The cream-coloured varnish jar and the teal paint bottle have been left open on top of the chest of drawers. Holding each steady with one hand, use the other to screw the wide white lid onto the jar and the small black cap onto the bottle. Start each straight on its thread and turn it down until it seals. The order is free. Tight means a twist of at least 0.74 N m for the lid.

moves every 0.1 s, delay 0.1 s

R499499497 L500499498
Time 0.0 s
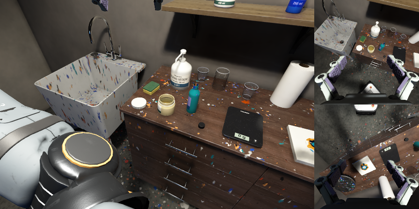C541 R612560314500600500442500582106e573530247 L489522354512568572599495487106e414527304 E555541

R499498497e500499500 L500497498e501498502
R499492497e500494500 L500491498e501493502
R499484497e500485500 L500483498e501485502
R499475497e500478500 L499474498e501475500
R499467497e501474500 L499467497e500466493
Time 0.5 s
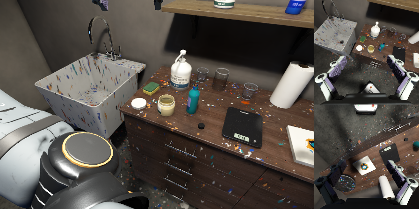C541 R611560314500600500442500582106e572529247 L489522354512568572599495487106e413525304 E555541

R499463497e501471500 L499462497e501460489
R499463497e501470500 L500462497e501460490
R499466497e500470500 L500465498e501465498
R499468497e500469500 L500467498e501469502
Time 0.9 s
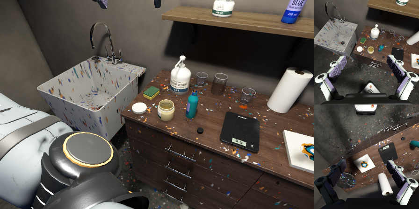C541 R611558314500600500442500582106e573529247 L488521354512568572599496487106e413523301 E555541

R500468498e500469500 L500468499e501470504
R499468498e500469500 L500467499e501469501
R499467498e500469500 L500467498e501468500
R499467497e500469500 L500467497e501469502
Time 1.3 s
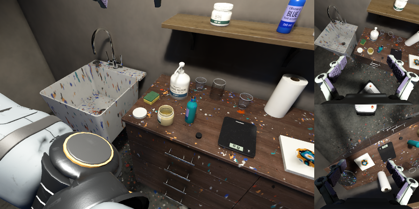C541 R611559313500600500442500582106e573529247 L489521354512568572599496487106e413523301 E555541

R499471497e500468500 L500471497e501475510
R500479497e499472500 L500478497e501484515
Re499482500 Le501492513
R499495498
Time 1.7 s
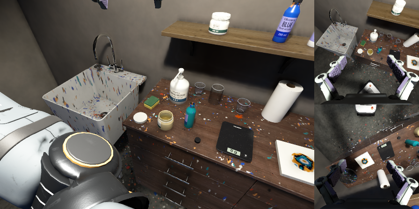C541 R612560314500600500442500582106e573530248 L489522354512568572599495487106e414526304 E555541

hold
hold
hold
hold
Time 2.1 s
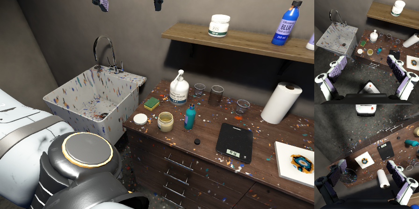C541 R611560314500600500442500582106e572530247 L489522354512568572599495487106e413527304 E555541

hold
E497500
E479501
E448501
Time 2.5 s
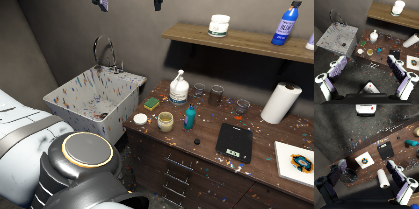C541 R611560314500600500442500581106e572530248 L488522354512568572599495488106e413527304 E554541

E414502
E392503
E389503
E409503
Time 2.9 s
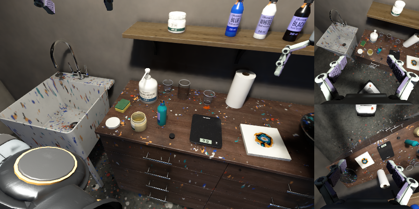C542 R579560344500600500419500559106e563530269 L449522343488568572598495520106e394526271 E536542

E443502
hold
hold
hold
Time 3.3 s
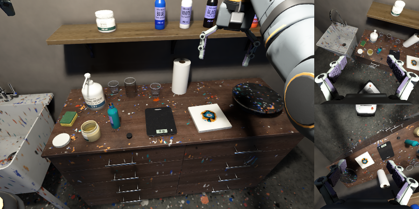C542 R548560360500600500407500536106e551530283 L423522326471568567590496544106e387526243 E521542

hold
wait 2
L500502502499499501500
L500507507497499501500
L499516516494497502500
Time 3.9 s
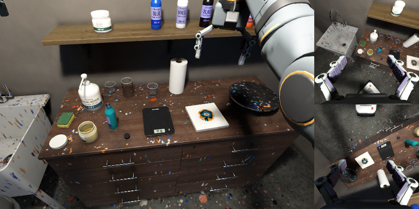C542 R547559360500600500407500536106e551530283 L422522326470569566589496545106e387526243 E521542

L498524524492496502500
L497535533490494503500
L496544540488493503500
L494551543488492503500
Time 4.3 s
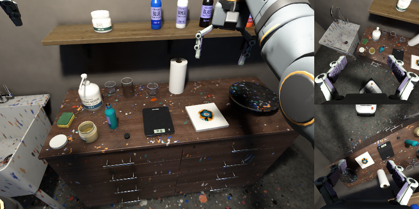C542 R547560360500600500407500536106e551530283 L421530334466573559587502549106e387526255 E521542

L493555543488492503500
L491558540490492503500
L490560538491493503500
L489561536493493502500
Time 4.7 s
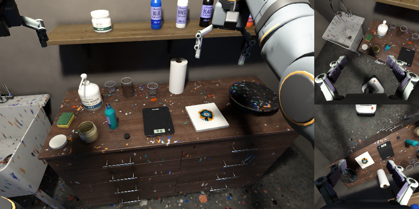C542 R547559360500600500407500536106e551530283 L418548348459579545583511555106e387531270 E521542

L487562534494493502500
L486563532496493501500
L485564530497494501500
L484565528498495500500
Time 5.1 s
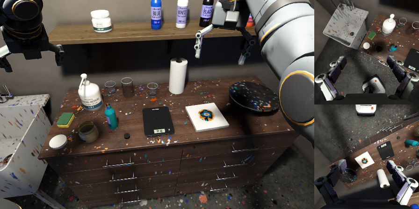C542 R547559360500600500407500536106e551530283 L414567359455581536578517560106e387541281 E521542

L482565526498495500500
L481566523499496500500e501544514
L479566521500496500500e501544510
L479567518501496500500e501542506
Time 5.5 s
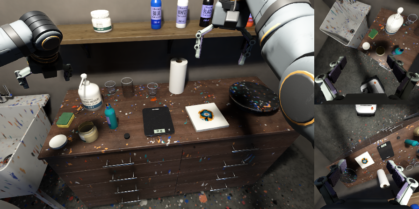C542 R547559360500600500407500536106e551530283 L409588368453582531575518564106e387554286 E521542

L477567517502497499500e501523502
L475567514503497499500e500510500
L473567513504498499500
L471567510505499499500
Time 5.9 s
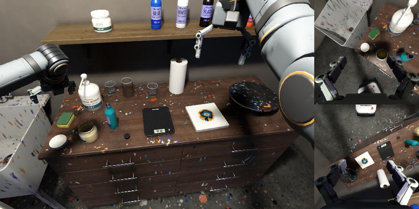C542 R547559360500600500407500536106e551530283 L402609374452582531572517567106e387560286 E521542

L471567509505499498500
L470567507506499498500
L470567505506500498500
L470567502507500498500
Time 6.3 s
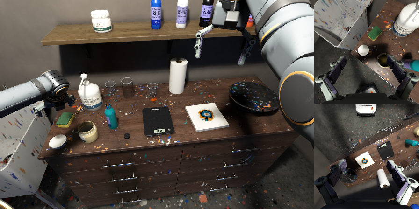C542 R547559360500600500407500536106e551530283 L392631378453582534571512569106e388573284 E521542

L470566500508501499500
L470565497509501499500
L471564496509501499500
L474558493508501499500
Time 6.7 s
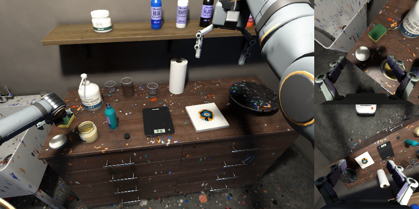C542 R547559360500600500407500536106e551530283 L383652379455580540572506569106e390586279 E521542

L478550493507502499500
L485538493505502500500
L490527494504502500500
L495515495
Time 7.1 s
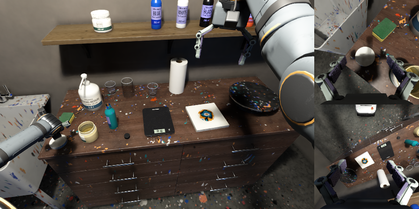C542 R547559360500600500407500536106e551530283 L376668377456578545573501569106e393595275 E521542

hold
hold
hold
hold
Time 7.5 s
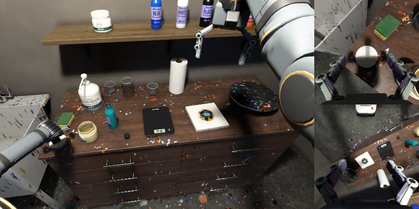C542 R547559360500600500407500536106e551530283 L375671376456577547573500568106e393596274 E521542

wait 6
L501496498
hold
L501496497
hold
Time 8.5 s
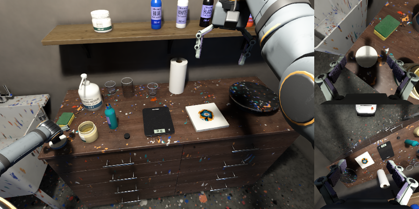C542 R547559360500600500407500536106e551530283 L375670376456577547573500568106e393595274 E521542

hold
hold
L498503500
L497509502
L495518504
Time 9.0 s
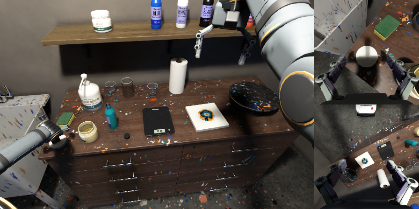C542 R547559360500600500407500536106e551530283 L375671376456577547573500568106e394596274 E521542

L495524505
L495528505
L496528504
L498523502
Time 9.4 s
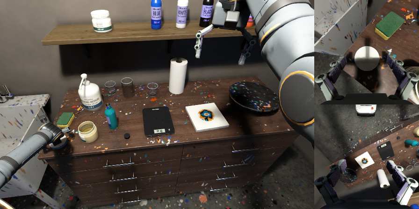C542 R547559360500600500407500536106e551530283 L372678378456577547573500568106e400604276 E521542

L499516500
hold
hold
L501499498
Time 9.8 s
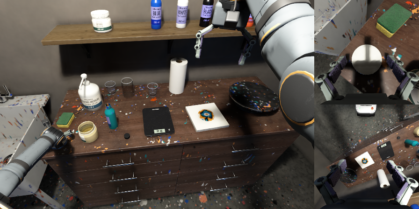C542 R547559360500600500407500536106e551530283 L372684379456577547573500568106e404607277 E521542

L501499498500500500472
hold
hold
hold
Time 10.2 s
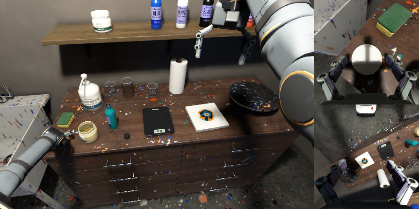C542 R547559360500600500407500536106e551530283 L372684379456577547573500568094e404607277 E521542

hold
hold
hold
L500495499
L500491499
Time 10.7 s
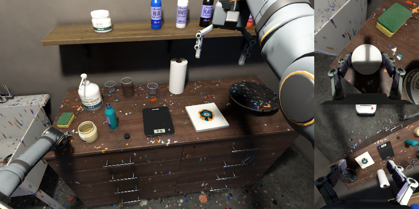C542 R547559360500600500407500536106e551530283 L372684379456577547573500568083e404607277 E521542

L502482500
L505474501501501500500
L511464503501502500500
L518457504501503500500
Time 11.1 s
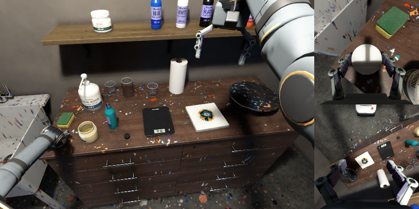C542 R547559360500600500407500536106e551530283 L373679379457577547574500568083e400604276 E521542

L527452505500505500500
L535452503500506500500
L541458499500508500500
L544467495499508500500
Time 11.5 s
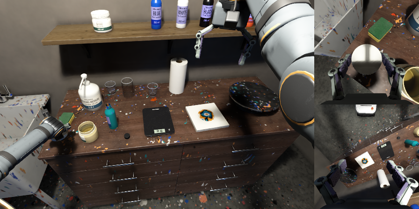C542 R547559360500600500407500536106e551530283 L381665381459576550577500564083e393594276 E521542

L541478491499509500500
L536488489499508500500
L527496489500507500500
L519501490500505500500
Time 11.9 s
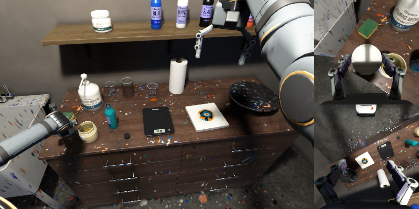C542 R547559360500600500407500536106e551530283 L393659379463576553582500557083e390589275 E521542

hold
hold
L502499497
hold
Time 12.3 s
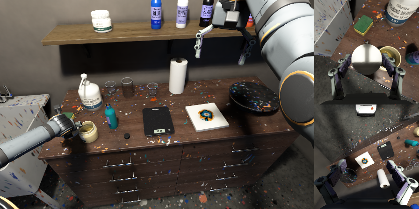C542 R547559360500600500407500536106e551530283 L396660378465576554584500554083e390589275 E521542

hold
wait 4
L508498504501500499500
L517499511
L527501519502500497500
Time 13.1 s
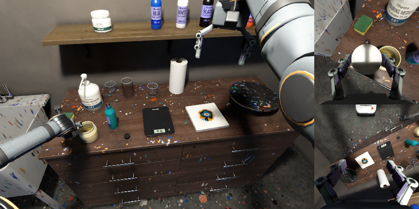C542 R547559360500600500407500536106e551530283 L397660378465577554584500554083e391592274 E521542

L533505523503500496500
L531507521504500495500
L525507516505501495500
L517505510505501496500
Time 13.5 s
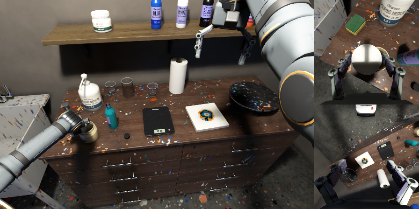C542 R547559360500600500407500536106e551530283 L406662385468577556584495554083e401606276 E521542

L512503507504501497500
L508501504502500498500
L507500504
L506500503499500502500
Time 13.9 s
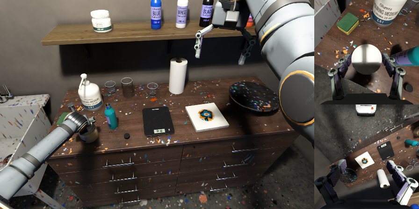C542 R547559360500600500407500536106e551530283 L410663388471576559584490553083e405609277 E521542

L504501502497500504500
L503501500496500506500
L502501499495500506500
L501502498496500505500
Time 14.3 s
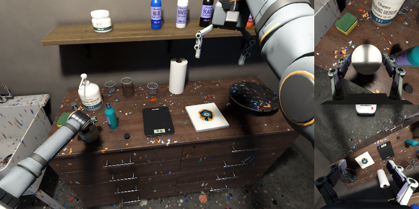C542 R547559360500600500407500536106e551530283 L411664389468576557584495554083e409612278 E521542

L500503498
L499503497
L500503498
L500501498
